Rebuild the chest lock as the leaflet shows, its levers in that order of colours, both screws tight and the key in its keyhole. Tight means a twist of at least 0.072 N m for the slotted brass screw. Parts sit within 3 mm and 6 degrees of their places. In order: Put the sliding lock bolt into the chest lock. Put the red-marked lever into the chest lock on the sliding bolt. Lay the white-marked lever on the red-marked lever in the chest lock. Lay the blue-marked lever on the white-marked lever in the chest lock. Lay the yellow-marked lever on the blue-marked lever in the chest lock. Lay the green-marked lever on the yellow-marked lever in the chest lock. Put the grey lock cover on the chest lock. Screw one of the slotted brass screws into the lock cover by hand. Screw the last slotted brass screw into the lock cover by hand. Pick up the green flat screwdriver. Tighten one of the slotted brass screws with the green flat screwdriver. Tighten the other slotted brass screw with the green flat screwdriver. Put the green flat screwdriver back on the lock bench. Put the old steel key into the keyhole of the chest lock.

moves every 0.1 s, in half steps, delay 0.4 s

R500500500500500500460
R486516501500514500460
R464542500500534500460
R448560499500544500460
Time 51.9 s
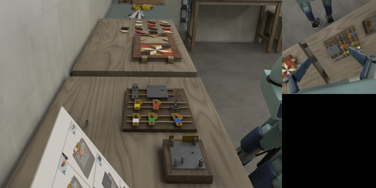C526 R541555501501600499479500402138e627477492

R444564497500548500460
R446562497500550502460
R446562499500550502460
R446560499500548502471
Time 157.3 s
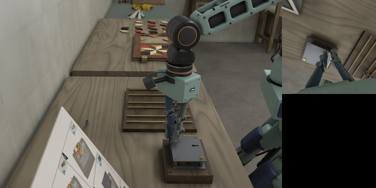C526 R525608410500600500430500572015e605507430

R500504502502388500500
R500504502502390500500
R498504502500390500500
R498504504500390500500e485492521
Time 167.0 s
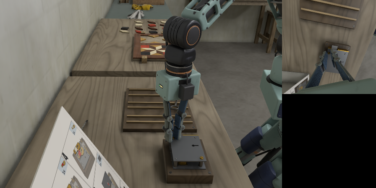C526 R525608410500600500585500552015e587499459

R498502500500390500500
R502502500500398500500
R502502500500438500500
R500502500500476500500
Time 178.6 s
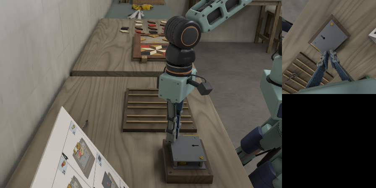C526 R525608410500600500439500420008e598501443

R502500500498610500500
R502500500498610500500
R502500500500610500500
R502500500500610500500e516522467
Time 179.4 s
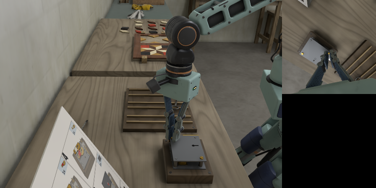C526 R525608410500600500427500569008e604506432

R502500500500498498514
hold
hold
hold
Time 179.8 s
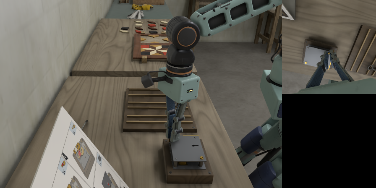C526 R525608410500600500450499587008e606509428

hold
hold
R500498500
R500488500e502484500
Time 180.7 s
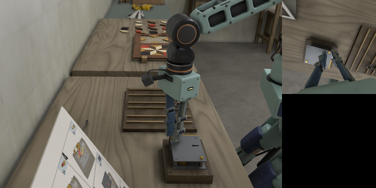C526 R525605410500600500449500586022e606507428

R500458500e502456500
R500460500e502458500
R500460500e500458500
R500460500e500458500
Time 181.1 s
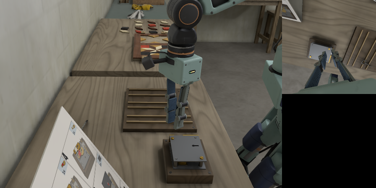C526 R525594410500600500449500586022e606498429

R500466500e500460498
R500480500e500472498
hold
hold
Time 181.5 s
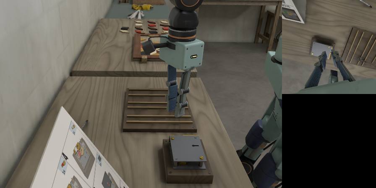C526 R525585410500600500449500586022e606488429

R500500500
hold
hold
R481502513500462500522
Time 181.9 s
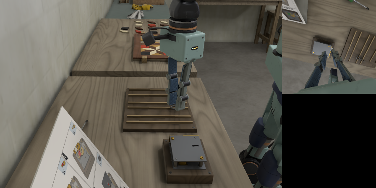C526 R525582410500600500449500586022e606482428

R463504526502422498500
R454504533504408498500
R456504531504408500500
R458504528504408500500
R458504530504408500500
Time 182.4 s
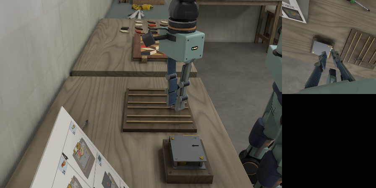C526 R524582411500600501440500580022e604482429

R456506531504408500500
R456506531504408500500e469506524
R454506531504406502500e471506524
R454508531502408502500
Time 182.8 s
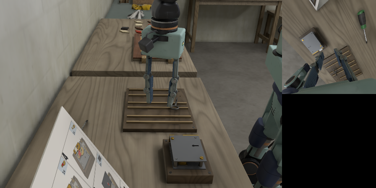C526 R514583418500600504402499522044e594483435

R452512535502408502500
R450512535504408504500
R450516535504408508500
R448518535503406512500
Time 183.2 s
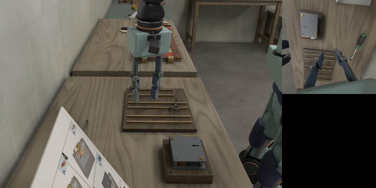C526 R504584424497600505412500453044e587485441

R444520539503408516500
R442524539501410520500
R440530539497410520500
R438532542495410520500
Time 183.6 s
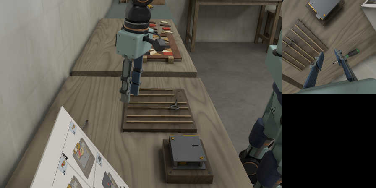C526 R494587432491600503462500407044e580486449

R436536544491410519500
R438536542487410517500
R440534541485414513500
R442532539485418511500
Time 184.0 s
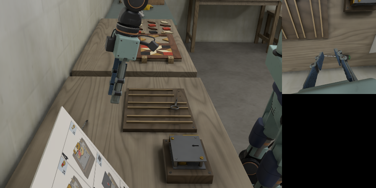C526 R481593440479597492531499405044e573486463

R461522526488444507500
R487510511
R500500498498496502500
hold
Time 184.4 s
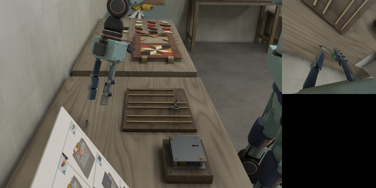C526 R467600449480593469583500445044e560498486

hold
B505502507
B515505523
B527510540
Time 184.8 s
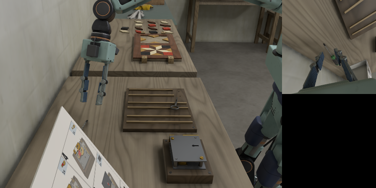C526 R463603452486591460595500467044e554511493

B536514552
B538515554
B532512545
B521507530
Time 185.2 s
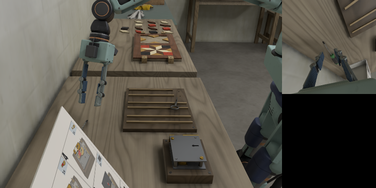C526 R461603447487590459595500470044e552511490

B508503513
hold
hold
hold
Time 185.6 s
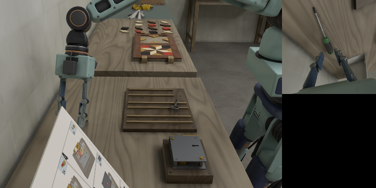C526 R453604415494591458599500485044e536511472

hold
hold
R500506500
R500534502
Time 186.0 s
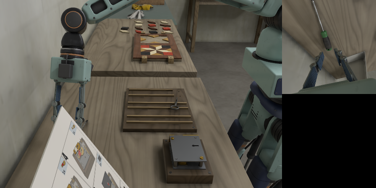C526 R453603411494591458599500487044e534511469

R501562504500498500500
R501568504
R500556502
R500538500
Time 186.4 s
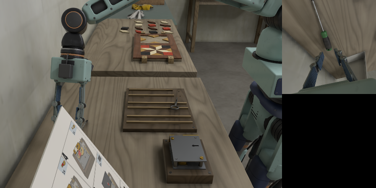C526 R453604411494590458599500487044e534511469

R500522500
R500510500
hold
hold
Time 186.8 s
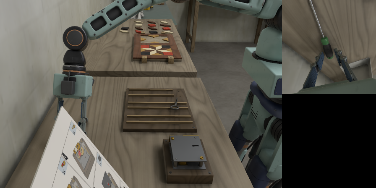C526 R453617412495590458599500488044e532519470

R500500500502500500474
hold
R500498500500500500500
hold
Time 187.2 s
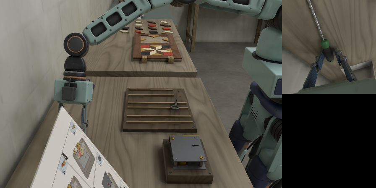C526 R453620412495590458599500488044e532521469

R500500500
hold
hold
hold
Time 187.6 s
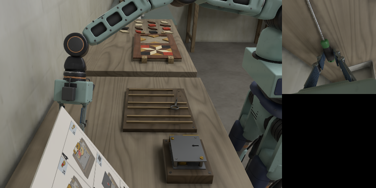C526 R453620412495591458599500488033e532521469

R504472515500494500500
R509450536500488500500
R516458567500478500500
R523486588500470498500
R524500599500466498500
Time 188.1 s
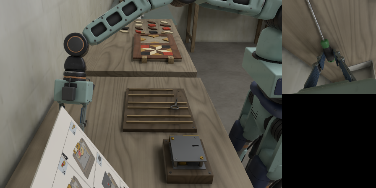C526 R453620412495591458599500488033e532521469

R523500601500464498500
R524500599500464498500
R524504597502466498500
R520512580502472500500
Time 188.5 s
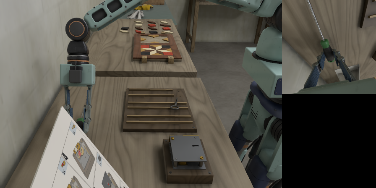C526 R457613428502591458600500507033e533514478

R516520557500480500500
R508528529500490498500
R502530510
R500524500502500500500
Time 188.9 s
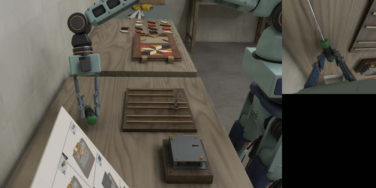C526 R462613449513591460595500532033e532516490

R498514498
R500506500
hold
hold
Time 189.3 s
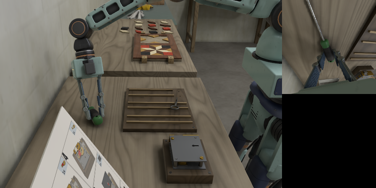C526 R463619454517590461592499538033e531520494

R500502500
R500500500500500500513
hold
hold
hold
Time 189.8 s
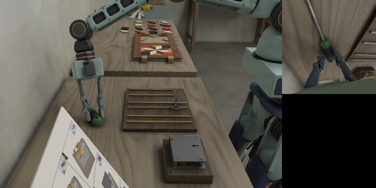C526 R463620454516591461592500538033e531521493

R500500500504500501500
R500500498521500509500
R501496496538500516500
R501492494546500519500
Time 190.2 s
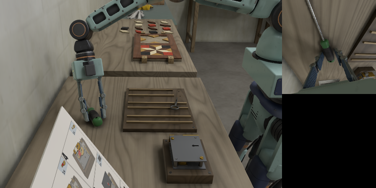C526 R463620454516591461592500538046e531520493

R500496498548500519500
R500498498549498522500
R500498498549498522500
R501498496548500519500
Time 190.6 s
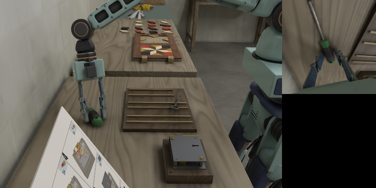C526 R463620454511596475592500538046e533513487

R501500496548500519500
R501502496547500521500
R501502496549500521500
R500504498550500520500
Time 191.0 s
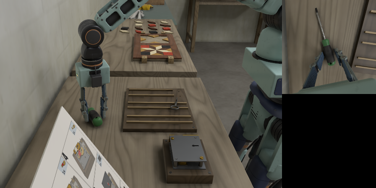C526 R464619454495599511592500539046e538503467

R500506498548500519500
R502506498547500521500e532582410
R500506498549500521500
R501506496549498521500
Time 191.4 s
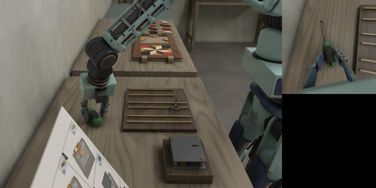C526 R464619454481588544592500539046e545506445

R500508498544498519500
R502506498527500512500
R502502500510500503472
R500498502502500500500
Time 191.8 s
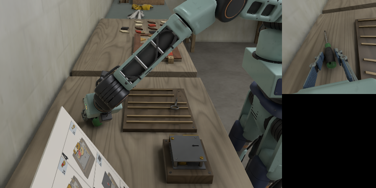C526 R464620453469562572592500539046e551523426

hold
hold
R500502500
hold
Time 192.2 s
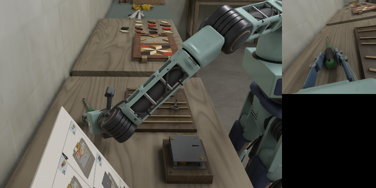C526 R464621453464542583592500540046e554538420

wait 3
Re485490516
Re476486527
Re475484531
R500502502e473488532
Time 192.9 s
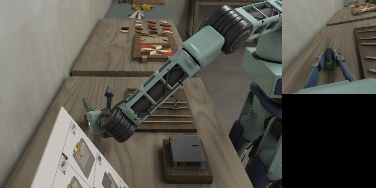C526 R464621453464542583592500539032e554538420

Re473490534
Re475494533
R499488504494500499500e477470535
R501446508479498495500e485394546
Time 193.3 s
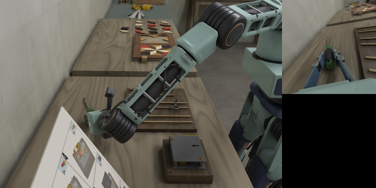C526 R464621453464542583592500540032e550536424

R507410505467498491500
R520412485467504489500
R530434462473510492500
R534450446479512495500
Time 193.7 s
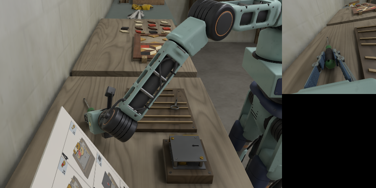C526 R464620453464543583592500540032e545532431

R539454443479514495500
R539456445479514495500
R538456449478514497500
R540458449478512497500
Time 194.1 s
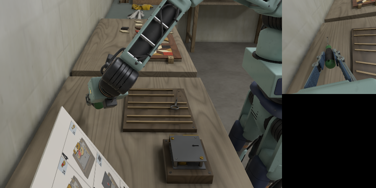C526 R468604450468564570592504538032e547506441

R542460452478512497500
R543460454478514499500
R543462454478514499500
R546462452476514498500
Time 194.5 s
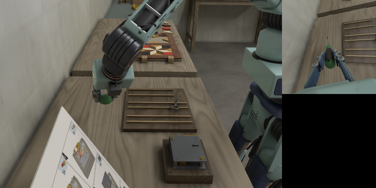C526 R476594437477575561596507528032e551496443

R545462456478512501500
R547462458478512501500
R549464459478514501500
R548466461478514501500
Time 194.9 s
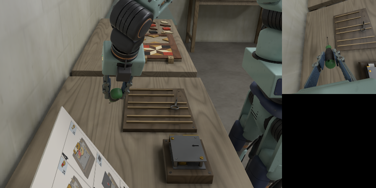C526 R486585427483585549598509517032e556487446

R548468461477512503500
R552468461477512505500
R554468462477512505500
R556470462479512505500
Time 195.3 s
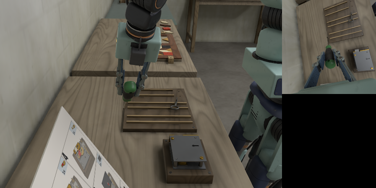C526 R496576417487593535599512505032e562478451

R558472464479512505500
R560474462479512505500
R560476464477514507500
R562482467474522508500
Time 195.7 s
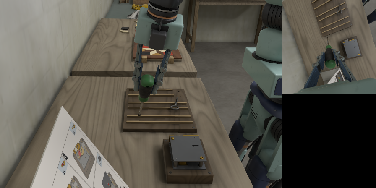C526 R508570409486597520599516493032e571468456

R565488471472528510500
R569496472472532514500
R575502471471534518500
R580508467471534520500
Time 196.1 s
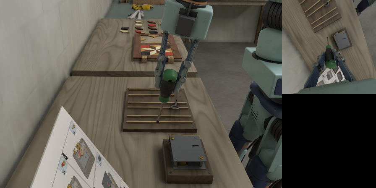C526 R521564401482598505596519481032e583460461

R573510470475532519500
R550516479484522512500
R522516489493510505500
R505512497498504500500
